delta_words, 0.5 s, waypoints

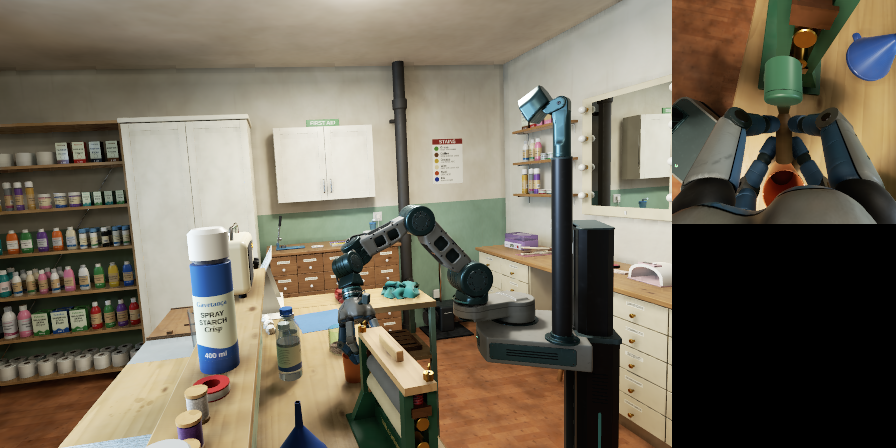R 46 464 991, 10 86 -50, -88 31 35, 23, tips 0 -20 155, 20 0 156, 0 21 156, -21 0 156. Base. Camera 564, -1 10 99, 100 6 0

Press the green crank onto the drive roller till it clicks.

R left 5 down 41 near 20 tipnear 2 cw 5 tipright 5 close 15t499526483i460499468m494460469r540499472 B500500500
